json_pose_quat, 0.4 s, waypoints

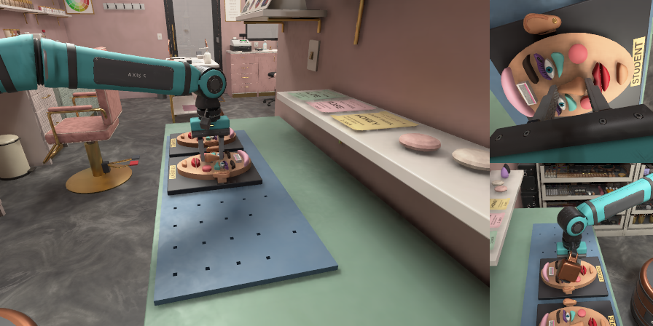R 760 405 68, 0 0 -100, -99 -14 0, 46. Camera 802 -376 418, 7 90 -43, 100 -8 -1
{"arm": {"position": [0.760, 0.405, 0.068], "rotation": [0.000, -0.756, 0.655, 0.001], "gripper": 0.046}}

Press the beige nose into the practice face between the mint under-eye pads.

{"arm": {"position": [0.760, 0.405, 0.065], "rotation": [-0.001, -0.756, 0.655, 0.000], "gripper": 0.037}}
